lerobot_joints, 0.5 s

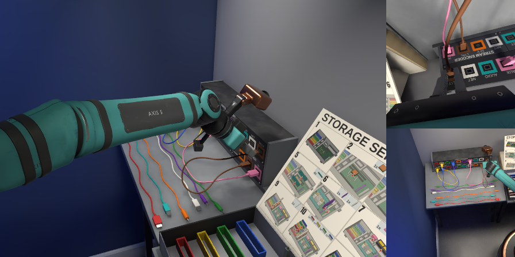R joints 22 1 103 -34 40 50, 712 -351 136, 43 -56 -71, 80 60 0, 16. Camera -97 -401 641, 85 23 -48, 27 -96 2
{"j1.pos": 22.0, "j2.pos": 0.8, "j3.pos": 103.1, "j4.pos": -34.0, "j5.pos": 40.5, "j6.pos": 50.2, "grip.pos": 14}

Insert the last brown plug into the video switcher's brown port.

{"j1.pos": 22.6, "j2.pos": 1.9, "j3.pos": 101.9, "j4.pos": -33.6, "j5.pos": 40.2, "j6.pos": 49.5, "grip.pos": 0}
